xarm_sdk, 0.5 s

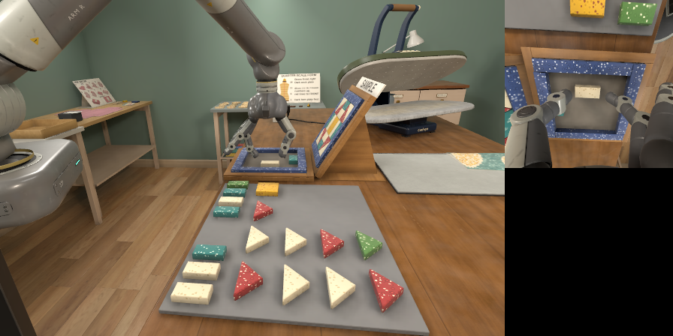R 653 185 68, 1 0 -100, -91 42 -1, 60, tips 0 -42 176, 30 121 161, 0 41 178, -30 121 160. Base. Camera 365 -609 340, 26 89 -36, 95 -30 -4
arm.set_servo_cartesian([652.5, 185.1, 67.7, -179.5, 0.3, -115.1])
arm.set_gripper_position(333)
arm.move_thumb(0.0, -42.3, 176.0)
arm.move_index(30.3, 120.6, 160.7)
arm.move_middle(0.0, 40.7, 178.1)
arm.move_ring(-30.3, 120.9, 160.0)
base.move(0.0, 0.0, 0.0)

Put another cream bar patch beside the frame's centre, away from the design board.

arm.set_servo_cartesian([590.3, 125.5, 79.3, -179.6, 0.2, -115.1])
arm.move_thumb(0.0, -42.1, 176.1)
arm.move_index(30.3, 124.5, 157.7)
arm.move_middle(0.0, 41.0, 178.2)
arm.move_ring(-30.3, 123.7, 157.5)
base.move(0.2, 0.0, 0.0)
